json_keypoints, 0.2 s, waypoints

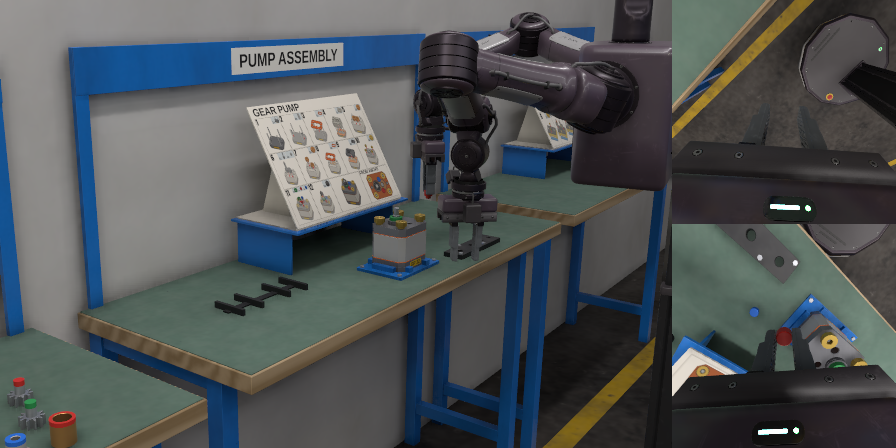R 502 -107 1023, -1 0 -100, -56 83 0, 18. L 312 185 961, 1 0 -100, -82 -57 -1, 33. Base. Camera -177 1721 1444, 44 -86 -26, -89 -46 1
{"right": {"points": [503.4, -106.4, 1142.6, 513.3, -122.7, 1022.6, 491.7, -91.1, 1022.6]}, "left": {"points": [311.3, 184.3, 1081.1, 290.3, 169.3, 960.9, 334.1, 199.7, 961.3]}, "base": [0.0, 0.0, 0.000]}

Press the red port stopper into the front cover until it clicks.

{"right": {"points": [504.4, -55.9, 1141.9, 511.8, -67.2, 1021.8, 496.0, -44.1, 1022.0]}, "left": {"points": [311.2, 184.5, 1081.3, 290.1, 169.6, 961.2, 334.0, 199.9, 961.5]}}
